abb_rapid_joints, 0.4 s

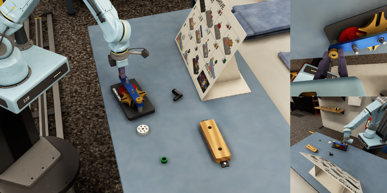R joints -46 39 -37 108 20 51 105, 516 170 77, -1 0 -100, 79 -61 -1, 22. Torso joints 537. Camera 1344 -786 1064, -46 60 -66, 83 56 -7
MoveAbsJ [-46.2,39.5,-36.5,108.3,20.2,51.0,104.8], vmax, fine, tool0;
g_MoveTo 22.4;
Set_torso [537.4];

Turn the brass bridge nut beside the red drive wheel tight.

MoveAbsJ [-49.7,41.0,-41.9,109.3,24.8,52.8,118.4], vmax, fine, tool0;
g_MoveTo 0.5;
